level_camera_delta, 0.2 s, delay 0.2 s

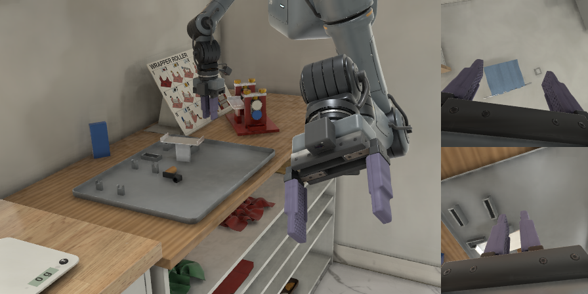R -55 508 1643, 0 100 0, 84 0 -55, 20. L 120 291 524, -11 54 -84, 81 -44 -39, 94. Base. Camera 1499, -1 35 94, 100 4 0

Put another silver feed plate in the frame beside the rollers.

R475512437500477500500 L500500500500500500500 B500500500
